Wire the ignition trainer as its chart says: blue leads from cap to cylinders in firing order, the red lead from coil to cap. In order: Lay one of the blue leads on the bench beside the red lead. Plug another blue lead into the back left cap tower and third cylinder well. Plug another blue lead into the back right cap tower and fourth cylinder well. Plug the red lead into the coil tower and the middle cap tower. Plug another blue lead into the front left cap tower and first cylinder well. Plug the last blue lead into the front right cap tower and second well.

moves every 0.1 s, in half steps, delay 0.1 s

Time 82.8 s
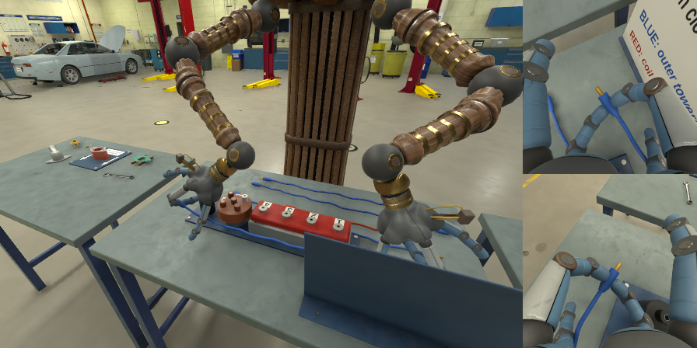C531 R431620404423564506546549574010t500485662i616500677m500515661r384500677e436513470 L595622339544582464490465407011t500515662i616500677m500484662r384500676e653534412

L500492504477494474500
L500492504482496480500
L498494502488498488500t500494496m500510493
hold
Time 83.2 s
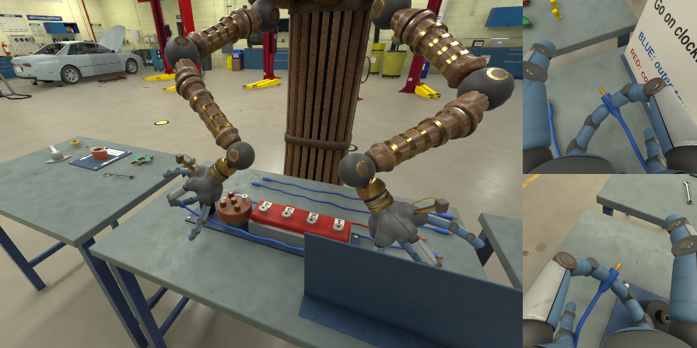C531 R431620404423564506546549574010t500485662i616500677m500515662r384500677e436514470 L596620338557568454486453413010t500515661i615500677m500485662r384500676e646535410

hold
hold
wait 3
L502498502
hold
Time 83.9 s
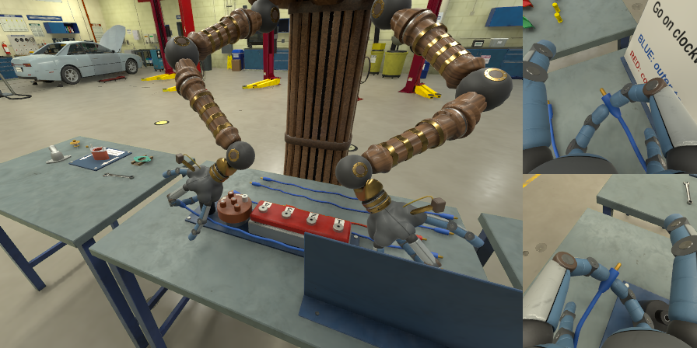C531 R431620404423564506546549574010t500485662i616500677m500515662r384500677e436513470 L596620338558567454486452413010t500515661i615500677m500485662r384500676e644535410

hold
hold
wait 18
L500506502508502508500
L500516502516504516500t500492494m500513490
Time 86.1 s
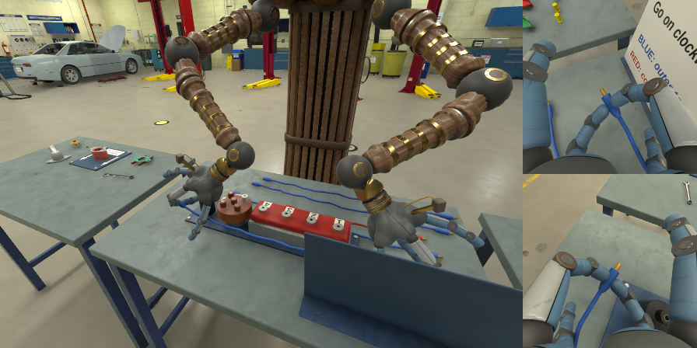C531 R431620404423564506546549574010t500485662i616500677m500515662r384500677e436514470 L596620338558568454486453413010t500515661i615500677m500485662r384500676e644535410

L502522502526506524500t500491494m500514489
L500528504533508531500
L500534502535510533500m500515489
L496538502535510535500
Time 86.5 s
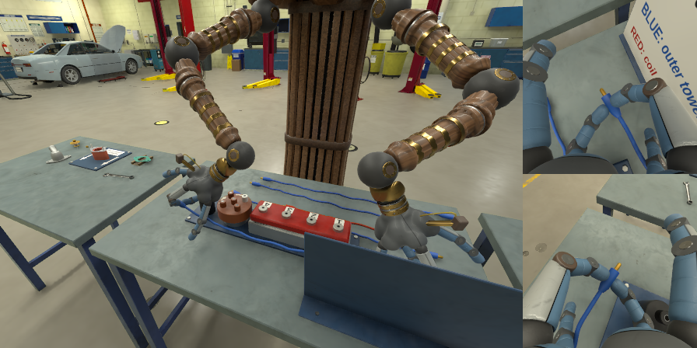C531 R431620404423564506546549574010t500485662i616500677m500515661r384500677e436513470 L595627339542585468489470405010t500514662i615500677m500485662r384500676e651536412

L494538504533508535500
L492540504529506535500
L492542506525504532500
L492540508521504530500
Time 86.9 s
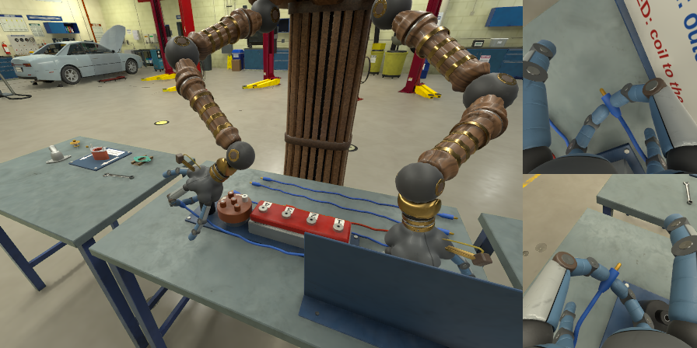C531 R431620404423564506546549574010t500485662i616500677m500515661r384500677e436514470 L593637339517598489488491401010t500514662i615500677m500485662r384500676e655539416

L492534506515504526500
L492526506510504520500
L494512504504502510500
hold
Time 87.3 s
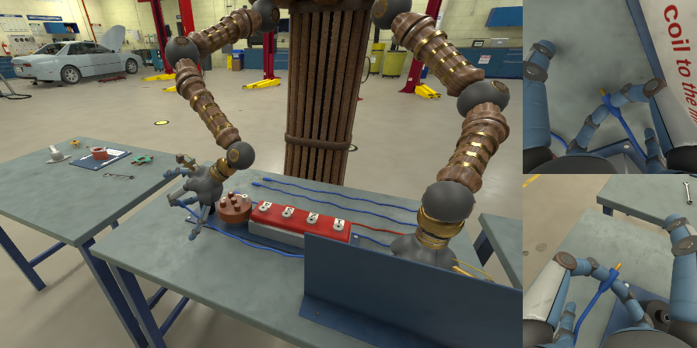C531 R431620404423564506546549574010t500485662i616500677m500515661r384500677e436514470 L591644340501600500486500401010t500514662i615500677m500485662r384500676e655544419

hold
hold
L500498504500500502500
hold
hold
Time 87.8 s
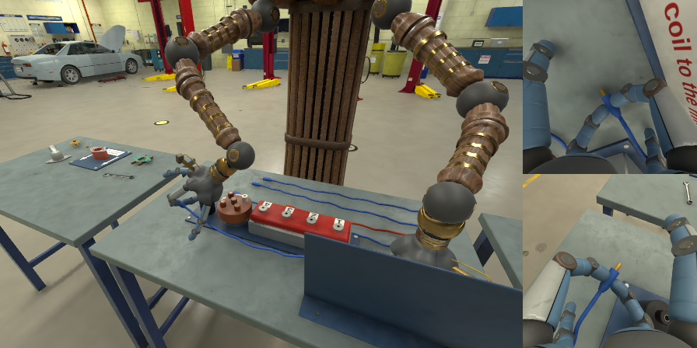C531 R431620404423564506546549574010t500485662i616500677m499515661r384500677e436514470 L591645341500600500486500401010t500514662i615500677m500485662r384500676e655544419

hold
hold
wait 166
Rt500515488m501478482 Lt500486489i501500500m500521483
R500498504498500500500 L500496504t500485488m500523481
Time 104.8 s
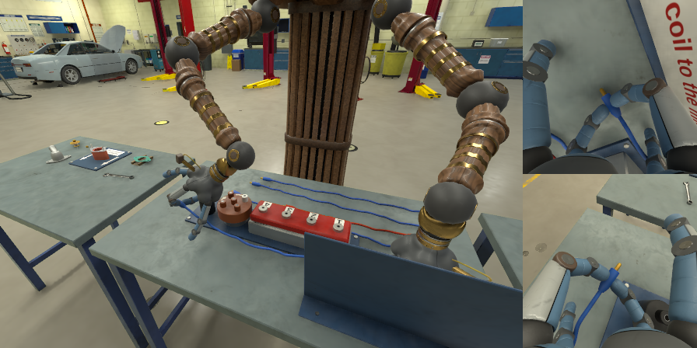C531 R431620404423564506546549574010t500485662i616500677m499515661r384500677e436514470 L591645341499600500486500401010t500514662i615500677m500485662r384500676e655544419

R502492506492500498500m501477482 L500488506496498500500
R504486510484502494500 L502478512492494502500i499500500m500524480e522496508
R506474518472504489500 L506460522484486506500
R512464524460506485500 L507444528476480510500t500485487
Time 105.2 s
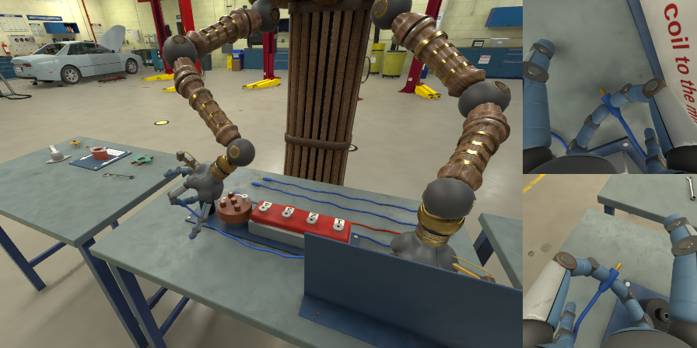C531 R431619405425566502547552571010t500485662i616500677m499515662r384500677e433512472 L591643341499600497489497401010t500514662i616500677m500485663r384500676e658544421

R515462528454508485500 L509440534474478511500
R517466530452510485500 L509442536474478511500
R519470530452512487500 L509444538474476513500
R521476530454516489500 L507448540474476515500
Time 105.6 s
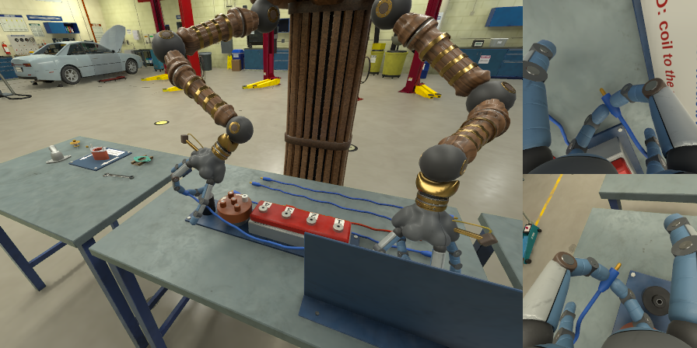C531 R435611409431571483557566548010t500485662i616500677m499515662r384500677e419509485 L593630347494597477506477403010t500514662i615500677m500485663r384500676e674548434

R523480534456518489500 L509448542474474515500
R525482536456520491500 L509450546474472517500
R527486535458522491500e491538534 L507454546474470519500
R529490533460524489500 L505458546476470520500
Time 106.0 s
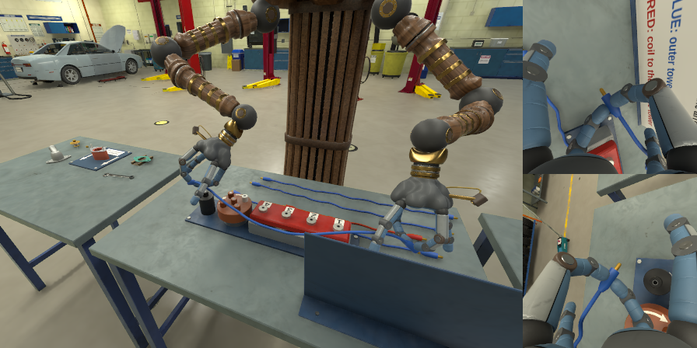C531 R441606416434568468567572515010t500485662i616500677m499515662r384500677e413515497 L595619356489589456528460413010t500514662i615500677m500485663r384500676e684557453

R529492529460524487500 L503464542480470522500
R527494527460526485500 L501470540482470524500
R530498523462526483500 L499476538484470526500e501524566
R532500521464526481500 L497480536487472528500e517500544
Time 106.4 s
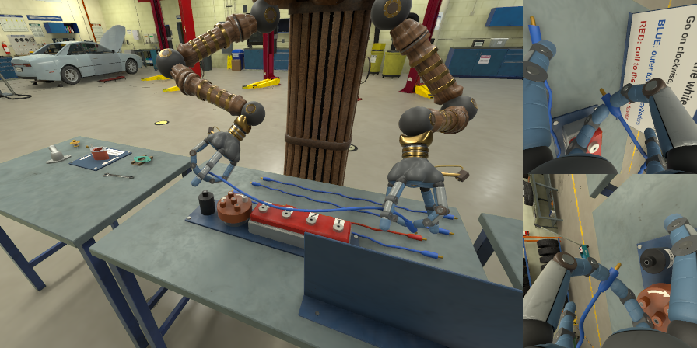C531 R447604421434564460574564480010t500485662i616500677m499515662r384500677e413526505 L596610364487578439554454430010t500514662i615500677m500485663r384500676e684568474

R532502517466526479500 L495486536491472532500e521492534
R536504513466526475500 L489490534493472536500e519492530
R538504509469524473500 L485494532497476540500e519490526
R544506501471522469500 L477498532499480542500e518490522
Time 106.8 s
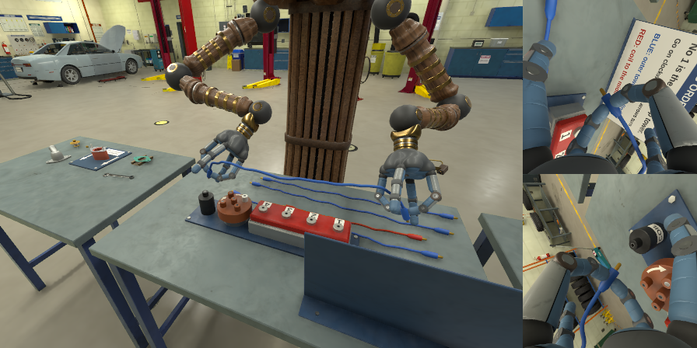C531 R455605425436564457576542450010t500485662i616500677m499515662r384500677e416539513 L594606371484569430578466448010t500514662i615500677m500485663r384500676e689567484

R560512479477522464500 L455506529501484540500e504496504
R577516457487520462500 L430510525503488534500e488506482
R581522440499516462500 L412512518506492524500e477506446
R569524433505510464500 L402512516506498516500e474498415
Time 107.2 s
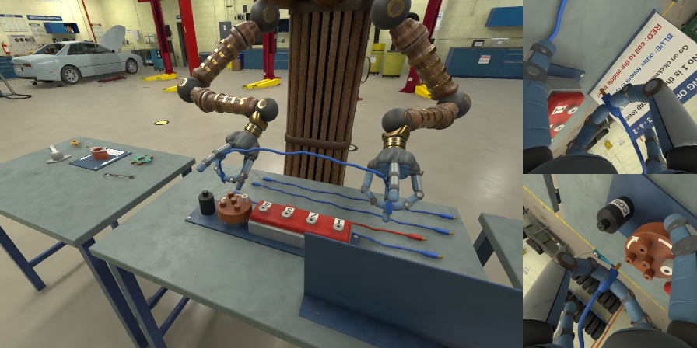C531 R468607420446572456572513432010t500485662i616500677m499515662r384500677e425553516 L584607377473564427591491459010t500514662i615500677m500485663r384500676e690567486

R543520445505506472500 L402510522504500510500e468494407
R517516462502502482500 L407502530e453512435
R494512478502500492500 L415496536500500502500
R484510486502498496500 L423496539
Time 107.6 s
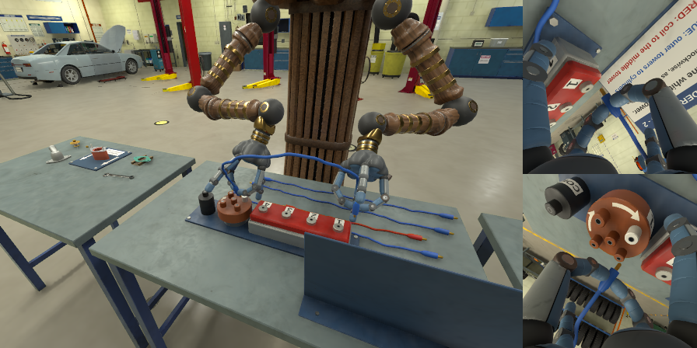C531 R479613407460583462569501427010t500485662i616500677m499515662r384500677e435559509 L563610381469563429592500460010t500514662i615500677m500485663r384500676e682568469

R482508490 L437498531
R486506490500500498500 L454498521
R492502494 L476498512
hold
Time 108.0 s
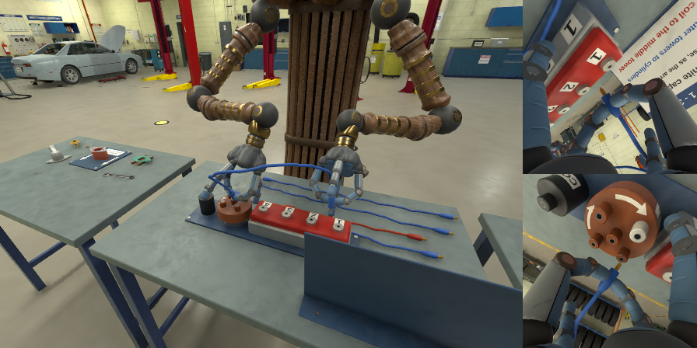C531 R476615404462585464569500428010t500485662i616500677m499515662r384500677e434559509 L549609388469563429592500461010t500514662i615500677m500485663r384500676e670575467

hold
R502498504
hold
hold
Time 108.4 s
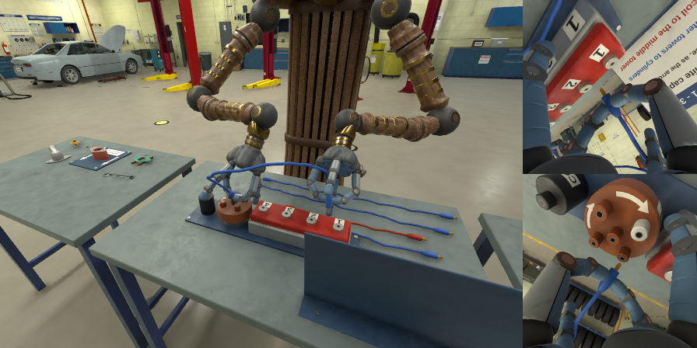C531 R476615404462585464569500428010t500485662i616500677m499515662r384500677e434559509 L548609388469563429592500460010t500514662i615500677m500485663r384500676e670575467

hold
R498500502
hold
hold
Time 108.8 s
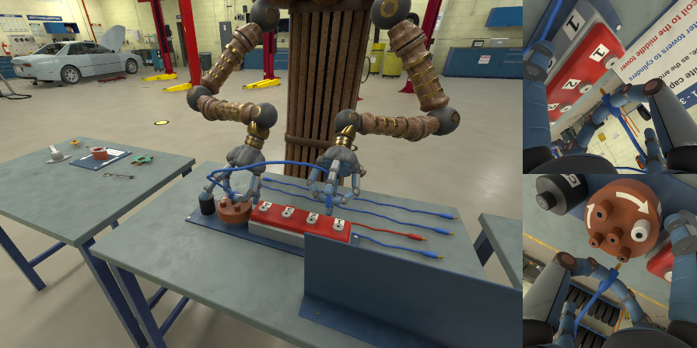C531 R475616404462585464569500428010t500485662i616500677m499515662r384500677e434559509 L548609388469563429592501460010t500514662i615500677m500485663r384500676e670575467

hold
hold
R502500502498500502500
R502502502496500504500
R502506504494500506500
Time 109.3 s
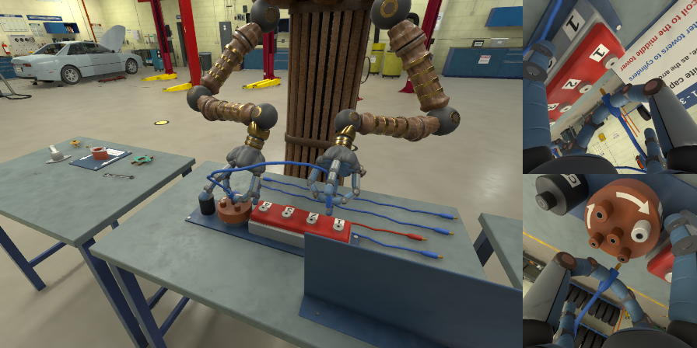C531 R475616404461584463569500428010t500485662i616500677m499515662r384500677e434559509 L548609388469563429592500460010t500514662i615500677m500485663r384500676e670575467

R504510504492500508500
R504510504
R504508504498500504500
R504508506
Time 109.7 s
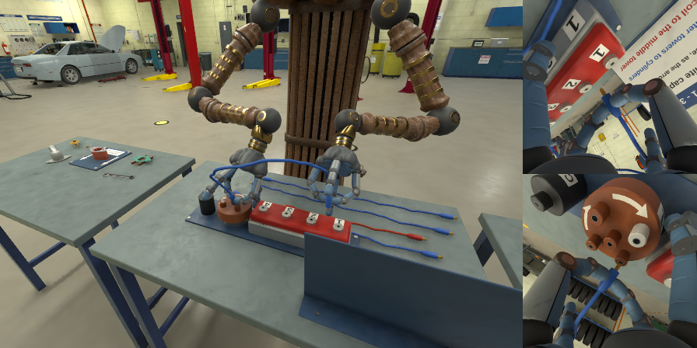C531 R476618404457581459569500428010t500485662i616500677m499515662r384500677e435560509 L548609388469563429592501460010t500514662i615500677m500485663r384500676e670575467

R506506508
R508504508t500516487m501477480
R512504508
R512502508
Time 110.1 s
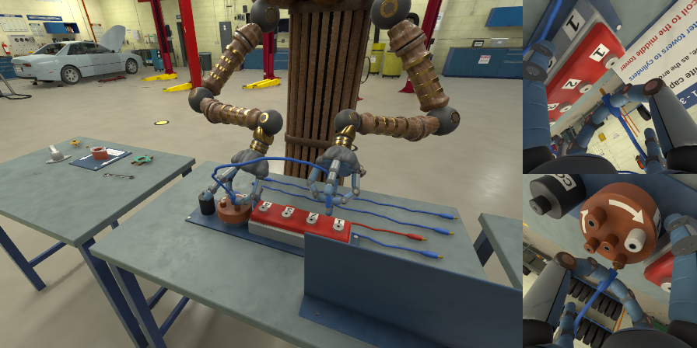C531 R477619405457580459569501428010t500485663i616500677m499515662r384500677e436561510 L548609388469563429592500460010t500514662i615500677m500485663r384500676e670575467

R514502508
R510502506
hold
R504502502500500498500
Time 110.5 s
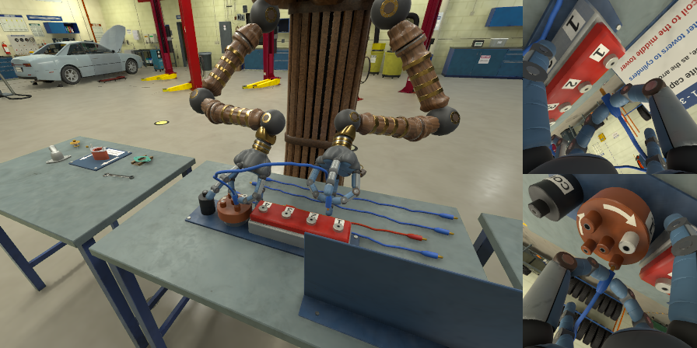C531 R478619406456580459569501428009t500485663i616500677m499515662r384500677e437561510 L548609388469563429592500460010t500514662i615500677m500485663r384500676e670575467

hold
hold
hold
R506504504t500518485m500475478
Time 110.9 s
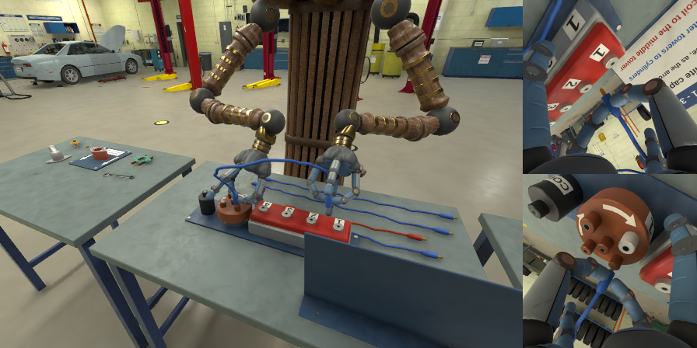C531 R479619406457581459569500427009t500485663i616500677m500515662r384500677e437561510 L548609388469563429592500460010t500514662i615500677m500485663r384500676e670575467

R508508506m500474477
R508516506m501474477
R504520504t500519484
R502524500
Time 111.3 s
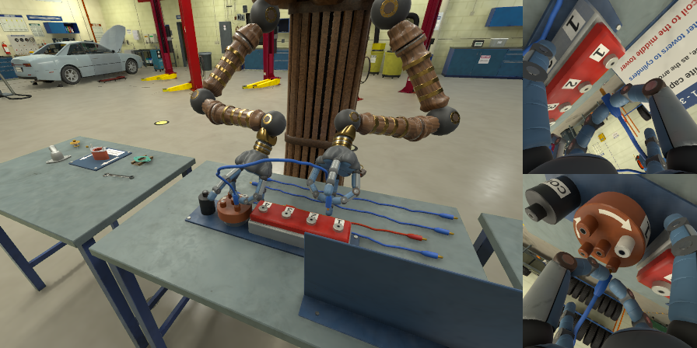C531 R480621407457581460569500428000t500491658i616500677m500506656r384500677e437562510 L548609388469563429592500460010t500514662i615500677m500485663r384500676e670575467

R498520498t500511492m500483486
R498512500t500511493
Rt500498506i530500480m500502507r470500481
Rt500499505
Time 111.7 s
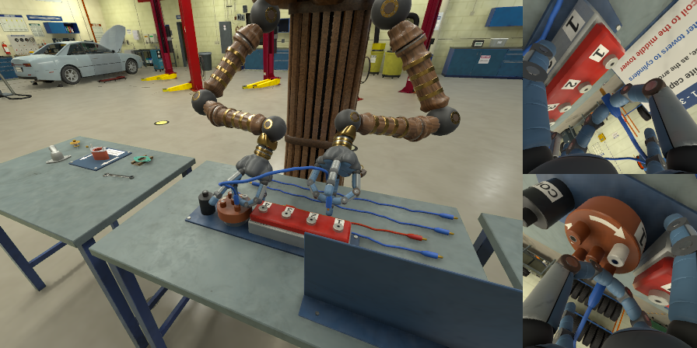C531 R480625407457581459569500428000t500493658i616500677m500506657r383500677e438563511 L549609388469563429592501460010t500514662i615500677m500485663r384500676e670575467

R500498502t500500504m500501505
Rt500502503m500498503
Rt500503502m500495502
Rt500503501m500495502
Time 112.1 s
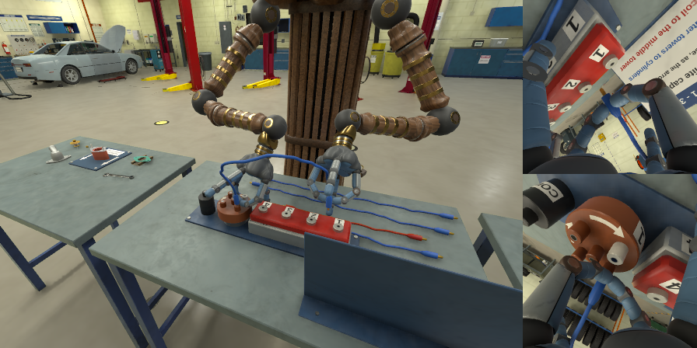C531 R481624407457581459569500428000t500493662i645500658m500508663r355500658e438563511 L549609388469563429592501460010t500514662i615500677m500485663r384500676e670575467

Rt500505501m500493501
Rt500503498m500494496
Rt500510491i498500503m501483486r503500503
Rt500517484i495500504m501473476r507500506
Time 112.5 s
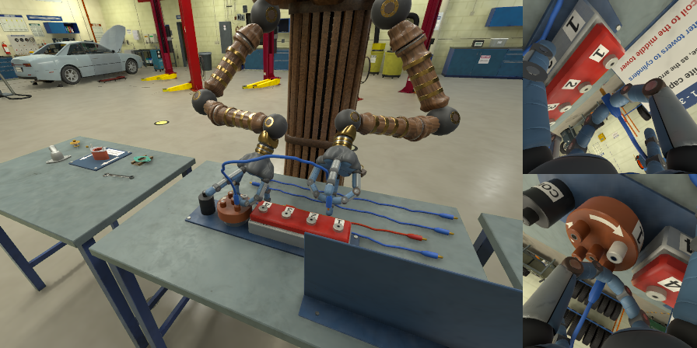C531 R481624408457581459569500428000t500493664i645500657m499507665r354500658e438563511 L549609388469563429592501460010t500514662i615500677m500485663r384500676e670575467

Rt500520482i492500506m501469472
Rt500519483i492500506r508500506
Ri492500506r508500506
Ri492500505r508500506
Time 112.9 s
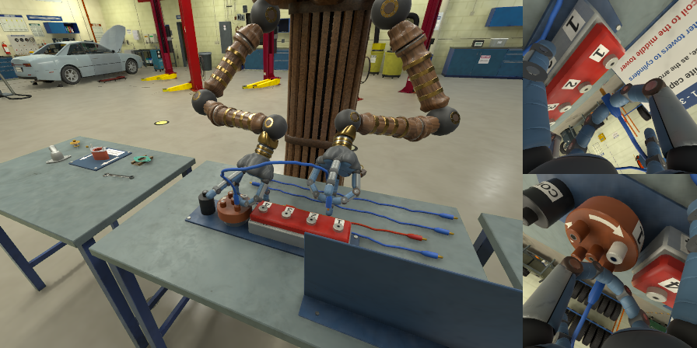C531 R481624407457581459569500428000t500494663i638500664m499506663r362500664e438563511 L549609388469563429592501460010t500514662i615500677m500485663r384500676e670575467

R498500502i492500505r508500505
Ri492500505r508500505
R498500502i493500504r508500505
Ri493500504r508500505
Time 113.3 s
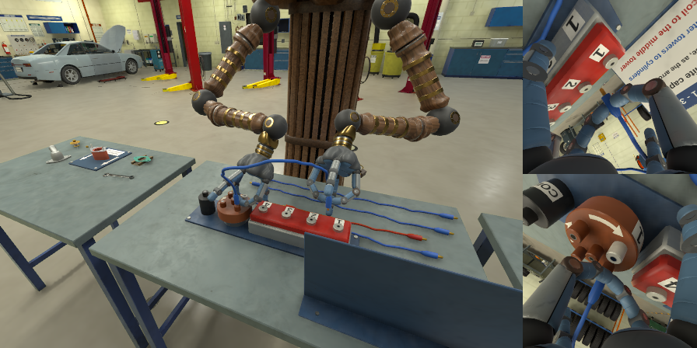C531 R481624407457581459569500428000t500493663i628500670m499506664r371500670e438563511 L548609388469563429592501460010t500514662i615500677m500485663r384500676e670575467

R500498502i493500504r508500505
Rr507500504
Ri495500503
Ri495500503
